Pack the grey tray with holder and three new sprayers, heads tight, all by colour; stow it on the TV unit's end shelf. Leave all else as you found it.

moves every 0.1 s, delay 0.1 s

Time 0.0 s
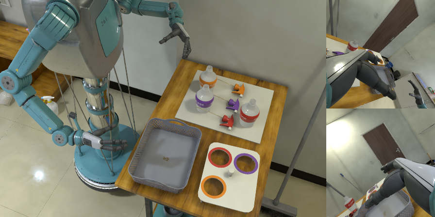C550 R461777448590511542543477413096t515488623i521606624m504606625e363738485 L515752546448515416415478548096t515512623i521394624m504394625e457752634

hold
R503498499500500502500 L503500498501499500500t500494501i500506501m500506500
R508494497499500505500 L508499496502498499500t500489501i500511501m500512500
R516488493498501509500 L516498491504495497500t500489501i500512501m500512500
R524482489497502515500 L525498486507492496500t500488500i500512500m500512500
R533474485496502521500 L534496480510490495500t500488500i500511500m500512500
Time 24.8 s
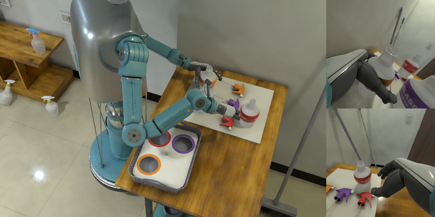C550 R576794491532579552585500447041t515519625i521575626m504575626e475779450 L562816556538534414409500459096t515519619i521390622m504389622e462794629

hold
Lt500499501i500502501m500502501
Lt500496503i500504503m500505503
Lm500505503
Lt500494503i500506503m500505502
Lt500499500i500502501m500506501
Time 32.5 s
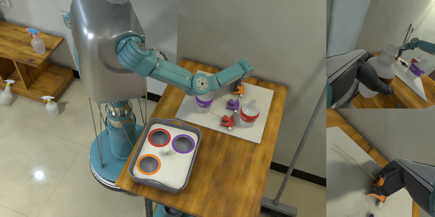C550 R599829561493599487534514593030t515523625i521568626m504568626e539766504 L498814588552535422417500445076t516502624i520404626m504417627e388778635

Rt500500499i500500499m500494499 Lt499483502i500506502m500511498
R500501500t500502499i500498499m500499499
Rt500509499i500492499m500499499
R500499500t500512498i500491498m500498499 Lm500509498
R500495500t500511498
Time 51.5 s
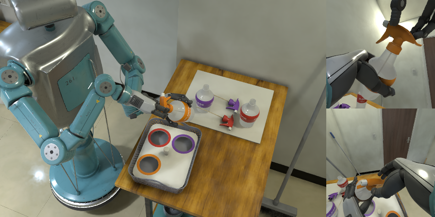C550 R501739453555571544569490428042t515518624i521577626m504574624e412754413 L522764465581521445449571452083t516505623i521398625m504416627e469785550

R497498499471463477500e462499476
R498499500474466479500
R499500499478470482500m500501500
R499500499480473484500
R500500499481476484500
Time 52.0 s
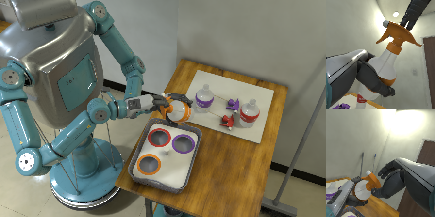C550 R499738452555572543581441496044t515517624i521577626m504576625e396752401 L522764465581522445449571452083t516505623i521398625m504416627e469785550

R500500498482477485500 Lt499481502
R500501499483478486500
R500500500481476486500
R500500501478472483500
R499500501475468481500
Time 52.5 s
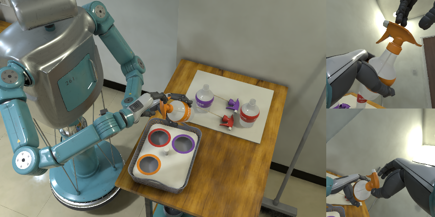C550 R499738451556571543553430548044t515517624i521577626m504576625e397748401 L522764464581522445449571452084t516505623i521398625m504416627e469785550

R499501500473465479500
R500500499472464478500e536476516
R500500499471463478500
R500501499471464478500
R500501499473467480500
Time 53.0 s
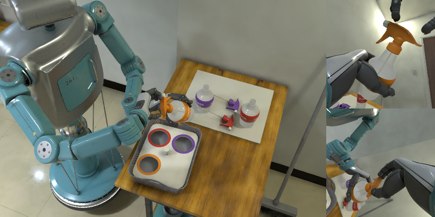C550 R499738451556571543483458589044t515517624i521577626m504576625e415741410 L523764464581522446449571452084t516505623i521398625m504416627e469785550

R500501499477472483500
R500500499483480488500
R500500499489487492500
R500500500494494496500 Lt498481502i500512503
hold
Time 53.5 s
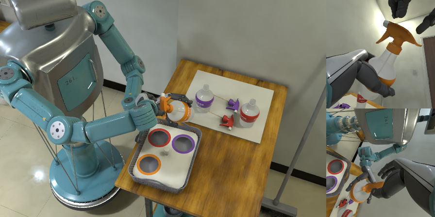C550 R499739451556571543438501578044t515517624i521577626m504576625e425728418 L522764465581522446449571452084t516505623i521398625m504416627e469785550

R500501500
hold
hold
R501500500
R503502501500499500500
R506505503499498499500 Lt501481502
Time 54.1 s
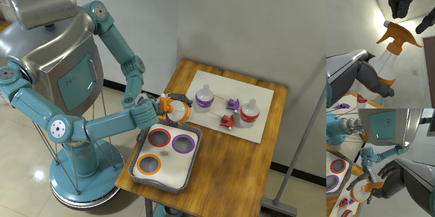C550 R499739451556571543437503578044t515517624i521577626m504576625e426728418 L522764464581522445449571452084t514505623i522398625m504416627e469785550

R509509506499498499500
R511511507499498499500
R510510506
R507508504
R503504502502503502500
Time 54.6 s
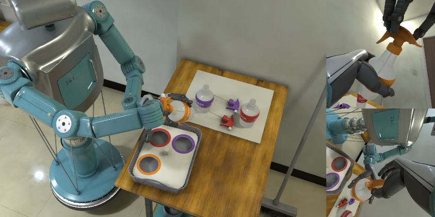C550 R503743453555571544435505575044t515517624i521577626m504576625e429727423 L523764465581522446449571452084t515505623i522398625m504416627e469785550

R501501501505507504500
R500500501510513507500
R499500500514518511500e486519485
R499500500518523514500 L500500500t502481502
R500500501522527516500
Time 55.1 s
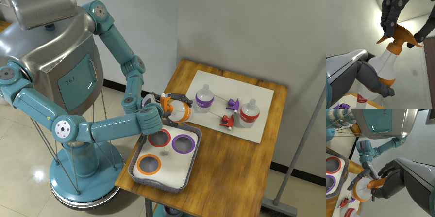C550 R504744454556571543449488585044t515517624i521577626m504576625e427733420 L523764465581522445449571452084t515505623i522398625m504416627e469785550

R500499501524529518500
R499499501524530518500t502501501
R499500500524530518500e468526482
R500500500524530518500
R500500500524530518500t502501500
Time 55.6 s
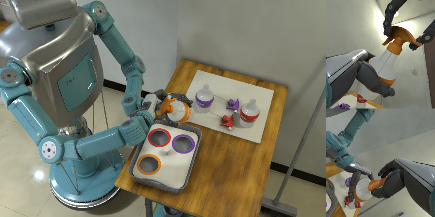C550 R504744455556571543507445583045t514517625i521577626m504577625e413748411 L523764464581522445449571452084t516505623i522398625m504416627e469785550

R501499501524530518500m499498500 L500500501499499500500
R501499501522527516500
R501500500518523513500t502500500m499497500
R500500500517521512500e487491490
R500500501517520513500m500496499e494506499
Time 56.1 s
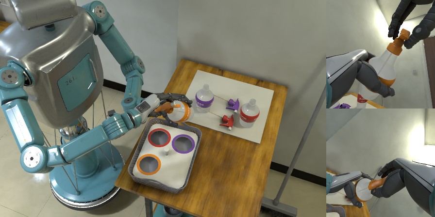C550 R504744455556571543559430540044t515518625i521577626m504578626e400750403 L522764465581522446449571452084t515505623i522398625m504416627e469785550

R500499500517520513500e501521509
R501499499516520512500
R501499498515519511500m500496499 L501499500
R501500498513518510500t501500500 Lt502481502i498512502
R501500499512517510500t501500499
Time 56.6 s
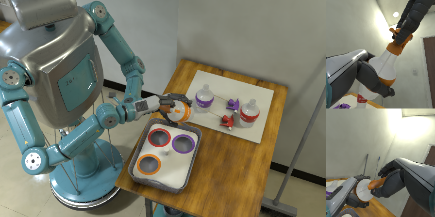C550 R504743455555571544580440495044t516517625i521577626m504577626e400757406 L522764465581521446449571452084t515505623i522398625m504416627e469786550

R501500500512516509500
R500500499512515509500t501501499
R500500499512515509500
R500500499512516510500m499495498
R500500500512516510500t505503500 Lt504480502
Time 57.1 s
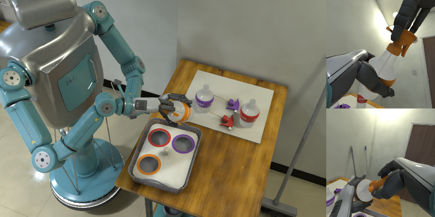C550 R505743455556570544582459461047t512515624i521577626m505577626e405761412 L522764464581522446449572452084t514506623i522397625m504416627e469785550

R500500500512516510500t507504500
R500500499513516510500t506505500i500497499m498497499
R500500499513516510500t506510500i500494499m498496500
R500500499511514509500t507516499i500491498m498494499 Lt506480502i497512502
R500500499508511508500t508517499i500492499
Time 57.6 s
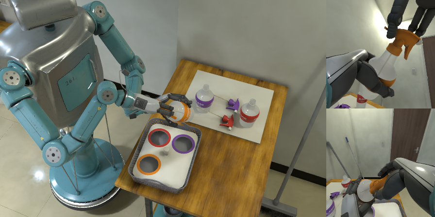C550 R505743455556570544573483433045t508516623i521574625m506579625e413762419 L522764464581522445448572453084t514506623i522397625m505416627e469785550

R499501499506507506500t510514499i500496499
Rt511509500i500501501m497492499
R500501498502503503500t512506501i500504501
Rt512504501i500505501m496492499 L502499502497498499500
R500501499t512503501i500505501m496493499
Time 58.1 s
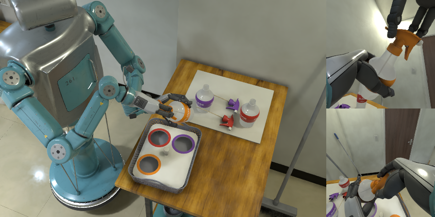C550 R505743455556570544567492426041t503519623i521569625m508582626e416761421 L522764464580523445448572454084t514506623i522397625m504417627e469786551

Rt512502501
R499501499502503502500t512502501i500503500m496494499 Lt507480502
R499501498503504503500t512502501
R499502498505505505500i500498500m496493499
R499502497507507506500
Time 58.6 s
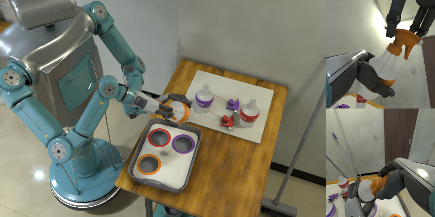C550 R505743455557570543566493425046t503516623i521574625m508581626e417761421 L522764464580523445448572454084t515506623i522397625m505417627e469786551

R499502498507508506500e505494502
R498502498505507505500
R498502498504505505500e503493498
hold
Ri500501500
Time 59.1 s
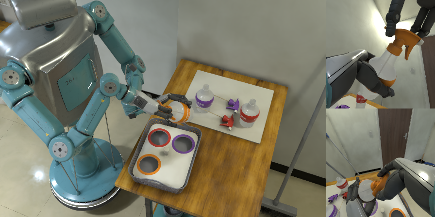C550 R505743455557570544560501420046t499515623i521572625m509581626e418759422 L522765464580523444447572455084t514506623i522397625m505416627e469785551

R499502498 Lt509480502i495512502m499509498
Rt516503502
R499502498501502502500
R499502498499499500500
R498503498495494497500m495494499
R497503498491489495500
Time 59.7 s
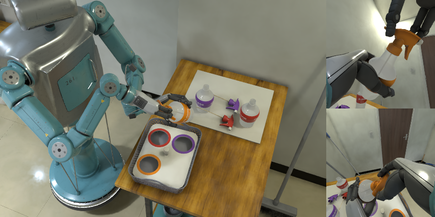C550 R505743455557569544562499421046t500515623i521573625m509580626e417759421 L522765464580523444448573456084t515506623i521397625m504417627e469785551

R497503498487484491500 L502498502
R498503498484479488500i500503500m496496499
R498504498485475486500m497497499
R498503497490471485500
R498503496495471485500t501500500i500502500e471494478 Lt503480503i499512503
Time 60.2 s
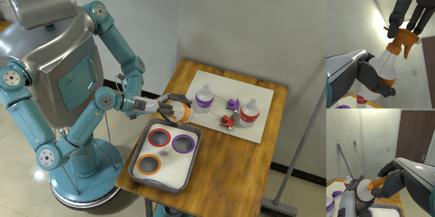C550 R504744455556569546580468450044t514517625i521575626m506579626e406762413 L522765464581522446449573453084t518506623i519397625m504417627e469785550

R499502495499473486500m499497499e479491482
R500502495501475488500t500503500i500497500m499499500e490496492
R501501496501476488500t500505500i500495500e501501501 Lt501479502i500510502
R502499496501476488500t500505500i500495500e512509512
R502499496501476488500t500505500i500495500e522513522 Lt499479502
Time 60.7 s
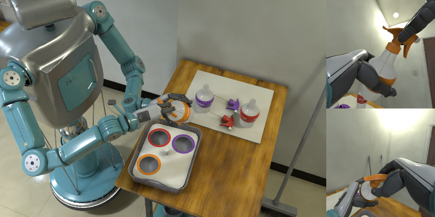C550 R503745454544559568584446493041t515520625i521574626m504579626e398760407 L522764465581521446450572452085t519507623i519398625m503417627e469785550

R502499497501476488500t500504500i500495500e528508524
R501499498500479489500t500505500i500494500 Lt497480502i501512503
R500499499500485492500t500505500i500499500
R500500500500490495500t500505500i500501500
R500500500t500505500 Lt498480502
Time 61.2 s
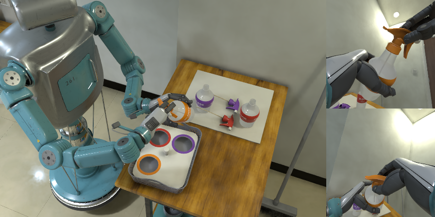C550 R503744453525551582569431522031t515527625i521568626m504578626e411762417 L523764465581521446449571451084t517506623i520397625m504417627e469785550

R500500500t500504500
Rt500504500
Rt500505500
Rt500505500
Rt500505500
